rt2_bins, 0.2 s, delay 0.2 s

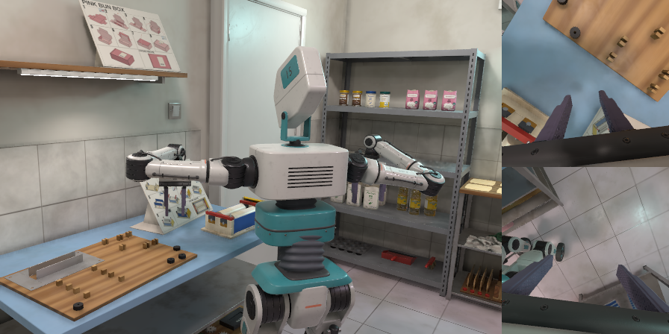R 220 -439 172, 0 0 -100, 0 -100 0, 128. L 377 390 120, 0 1 -100, 12 99 1, 54. Base. Camera -1252 620 635, 93 -32 -19, -32 -95 3

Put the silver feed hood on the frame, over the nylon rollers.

0 128 128 128 128 128 128 0 112 163 124 128 128 109 147 128 128 128
